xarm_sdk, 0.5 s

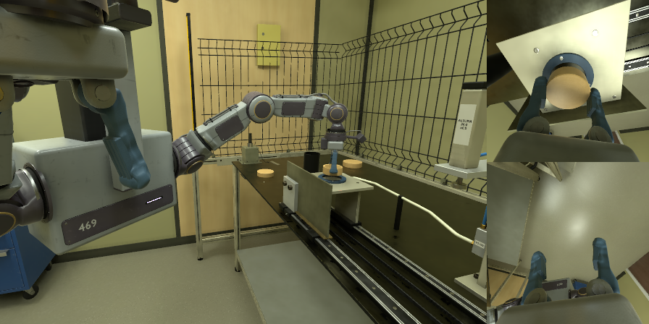R 450 -239 1241, 0 0 -100, 0 -100 0, 72. L 377 569 1058, 0 0 -100, 34 -94 0, 60. Base. Camera 621 -296 1294, -56 79 -25, 82 58 -1
right.set_servo_cartesian([450.0, -238.6, 1241.3, 180.0, 0.0, 0.0])
right.set_gripper_position(850)
left.set_servo_cartesian([376.6, 569.0, 1058.0, 179.9, 0.2, 19.9])
left.set_gripper_position(708)
base.move(0.0, 0.0, 0.0)

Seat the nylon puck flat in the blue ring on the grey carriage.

right.set_servo_cartesian([450.1, -238.5, 1241.3, 180.0, 0.0, 0.0])
left.set_servo_cartesian([376.9, 568.2, 1051.4, 180.0, 0.0, 19.9])
left.set_gripper_position(602)
